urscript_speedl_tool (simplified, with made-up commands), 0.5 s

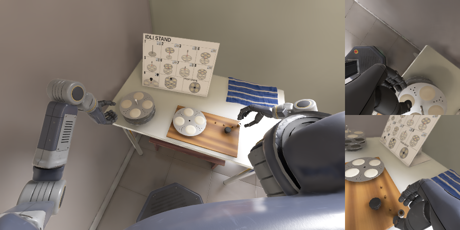R 355 638 363, -45 86 -22, -44 1 90, 31, tips 15 24 125, 21 70 125, 4 70 126, -13 71 121, -28 73 110. L -267 529 366, 40 61 68, 38 -79 49, 27, tips 15 -26 125, 21 -67 126, 4 -67 125, -13 -68 121, -28 -70 109. Base. Camera 711, 0 85 53, 100 0 0

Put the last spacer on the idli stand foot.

right: speedl(in_tool([-0.006, -0.005, 0.000, 0.00, 0.00, -0.02]), a=5)
right: rq_move(174)
right: set_thumb([0.000, 0.000, 0.000])
right: set_index([0.000, 0.000, 0.000])
right: set_middle([0.000, 0.000, 0.000])
right: set_ring([0.000, 0.000, 0.000])
right: set_little([0.000, 0.000, 0.000])
left: speedl(in_tool([0.002, 0.000, 0.000, 0.00, 0.00, 0.00]), a=5)
left: rq_move(185)
left: set_thumb([0.000, 0.000, 0.000])
left: set_index([0.000, 0.000, 0.000])
left: set_middle([0.000, 0.000, 0.000])
left: set_ring([0.000, 0.000, 0.000])
left: set_little([0.000, 0.000, 0.000])
set_base([0.000, 0.000, 0.000])
